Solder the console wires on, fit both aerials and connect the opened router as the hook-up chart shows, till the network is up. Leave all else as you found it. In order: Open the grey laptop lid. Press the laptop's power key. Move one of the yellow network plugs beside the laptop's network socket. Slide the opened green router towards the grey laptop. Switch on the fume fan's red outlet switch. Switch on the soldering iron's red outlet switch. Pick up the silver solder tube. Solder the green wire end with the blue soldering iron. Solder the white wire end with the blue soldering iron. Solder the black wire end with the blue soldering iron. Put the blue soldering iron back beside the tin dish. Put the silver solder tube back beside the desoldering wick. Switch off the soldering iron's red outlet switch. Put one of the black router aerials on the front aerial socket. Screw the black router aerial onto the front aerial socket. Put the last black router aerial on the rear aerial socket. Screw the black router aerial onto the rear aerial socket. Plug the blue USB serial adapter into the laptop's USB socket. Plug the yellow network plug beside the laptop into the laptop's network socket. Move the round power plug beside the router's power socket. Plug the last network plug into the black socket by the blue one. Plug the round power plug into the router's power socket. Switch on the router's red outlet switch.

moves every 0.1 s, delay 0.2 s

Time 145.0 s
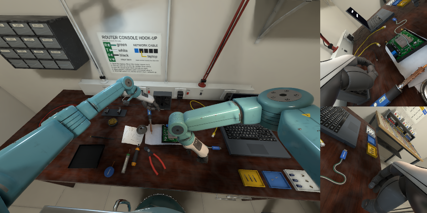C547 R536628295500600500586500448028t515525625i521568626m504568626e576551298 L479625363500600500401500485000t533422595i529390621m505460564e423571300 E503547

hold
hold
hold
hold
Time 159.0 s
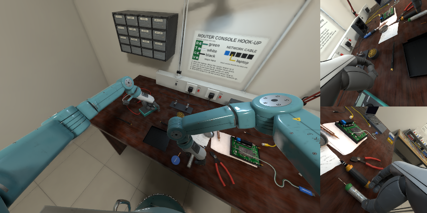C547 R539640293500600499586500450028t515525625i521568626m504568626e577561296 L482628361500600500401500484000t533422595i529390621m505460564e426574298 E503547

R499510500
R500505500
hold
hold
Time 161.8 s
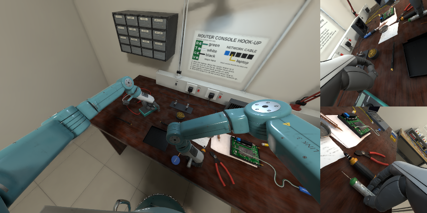C547 R539646293500600500587500450011t515533624i521559626m504560626e575564296 L481628361500600500401500484000t533422595i529390621m505460564e426574298 E503547

hold
hold
hold
hold
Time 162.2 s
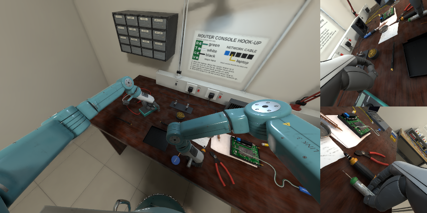C547 R539646293500600500587500450011t516534624i521560627m504560626e575564296 L481628361500600500401500484000t533422595i529390621m505460564e426574298 E503547

hold
hold
R500496500
R500490500
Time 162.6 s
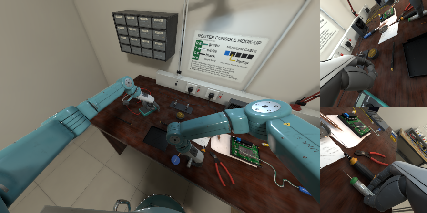C547 R539646293500600500587500450011t516534624i521560627m504560626e575564296 L482628361500600500401500484000t533422595i529390621m505460564e426574298 E503547

R500483500
R500477501
R499473503500504500500
R497472505500509500500e504483503
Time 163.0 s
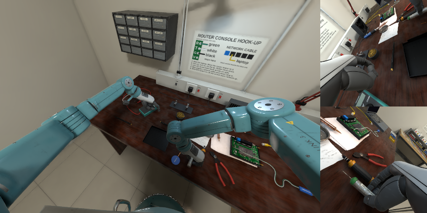C547 R539641293500600500587500450011t516534624i521560627m504560626e577560296 L482628361500600500401500484000t533422595i529390621m505460564e426574298 E503547

R495481510500517500500
R492490515500524500500
R491497517499529499500
R490499518500531500500
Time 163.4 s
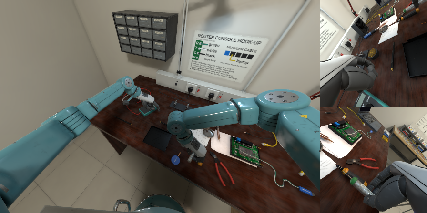C547 R537631296500600500576501435011t516534624i521560627m504560626e578556297 L481628361500600500401500484000t533422595i529390621m505460564e426574298 E503547

R490500519500532500500
R490500520500533500500e500503499
R490499520500532501500e501502499
R490498520501532501500e504502498
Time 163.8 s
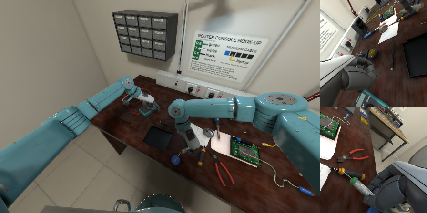C547 R533631304500600499539499408011t516534624i521560627m504560626e578558297 L482628361500600500401500484000t533422595i529390621m505460564e426574298 E503547

R491498519502532502500e508502497
R491497518503532503500e511501497
R491496518503532504500e515501495
R491495518503532505500e518501494
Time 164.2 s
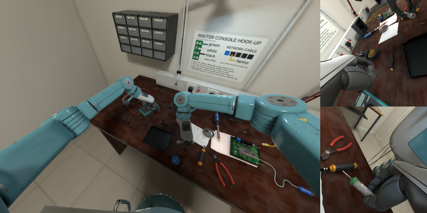C547 R529630312498600501493501400011t516534624i521560627m504560626e580559296 L482628361500600500401500484000t533422595i529390621m505460564e426574298 E503547

R491494518505532506500e522500492
R491493518506531507500e523500491
R492492517507531508500e525499489
R491492517507530508500e525499488
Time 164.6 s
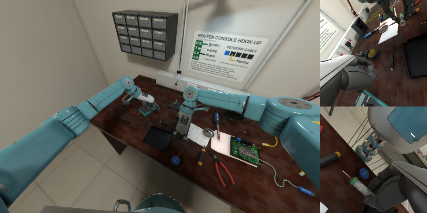C547 R524628320493599509448504415011t516534624i521560627m504560626e588559293 L481628361500600500401500484000t533422595i529390621m505460564e426574298 E503547

R491491516509530509500e525498488
R491491516510530509500
R492489516510530509500
R491489515510529509500
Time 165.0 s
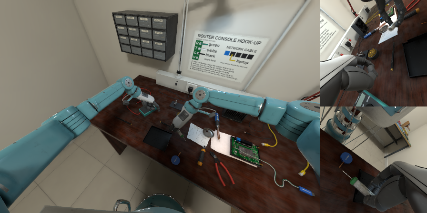C547 R520624328489596524416504447011t516534624i521560627m504560626e598559288 L481628362500600500401500484000t533422595i529390621m505460564e426574298 E503547

R491490514510527508500
R491491512510524508500
R491492511509523508500
R491492511508523508500e501531489
